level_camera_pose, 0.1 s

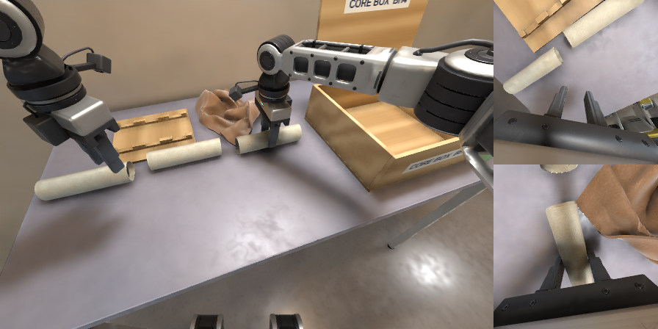R 59 368 425, 0 100 0, -30 0 95, 44. L -246 265 242, 0 100 0, 89 0 -45, 33. Base. Head 0 49. Camera 398, 0 75 66, 100 0 0
R515592356500600500470500595044 L439566311500600500589500455033 B500500500 E500500

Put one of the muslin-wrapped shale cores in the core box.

R515590356500600500470500595035
